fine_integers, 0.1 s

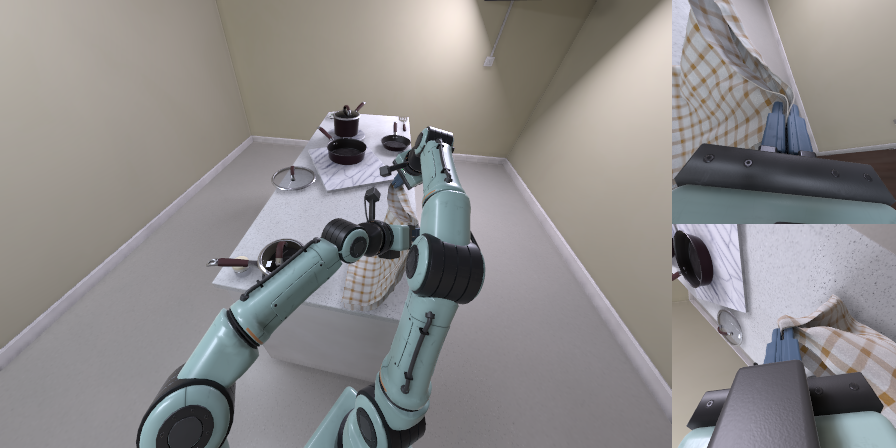R 268 -650 1219, 44 -37 -82, -81 23 -54, 2. L 117 -460 1234, -25 -87 -43, -86 -1 52, 7. Camera 10 -61 1622, 48 -54 -69, -75 -67 0
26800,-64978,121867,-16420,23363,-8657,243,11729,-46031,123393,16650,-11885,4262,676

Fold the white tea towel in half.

25892,-65474,120557,-15923,23809,-8288,0,11440,-46089,121909,16957,-11172,3598,551
